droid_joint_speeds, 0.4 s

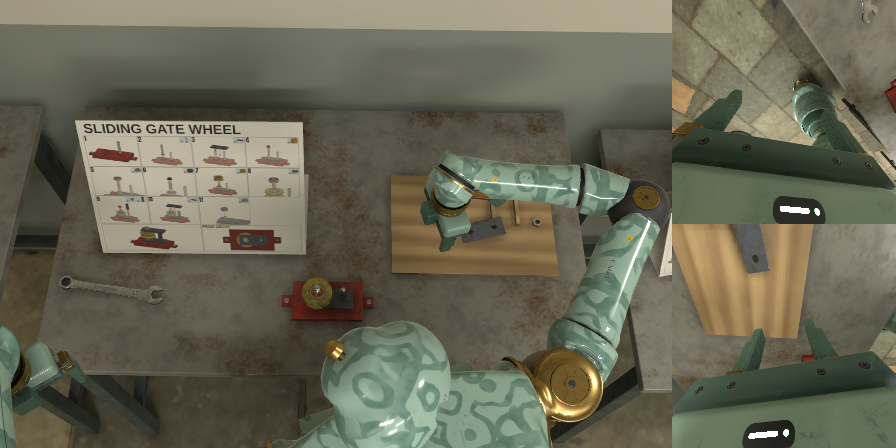R joints 113 53 -103 117 -115 101 -55, 448 -232 965, 0 1 -100, -100 7 0, 56. L joints 29 139 -22 110 164 -95 40, 319 485 1142, 0 0 -100, 23 -97 0, 110. Torso joints 277. Base. Camera -62 150 2222, 42 -14 -90, -33 -95 0

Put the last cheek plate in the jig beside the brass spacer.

[0.01, 0.49, -0.14, -0.27, -0.09, -0.04, -0.58, 0.49, 0.00, 0.00, 0.00, 0.00, 0.00, 0.00, 0.00, 0.00, 0.000, 0.000, 0.000, 0.000]
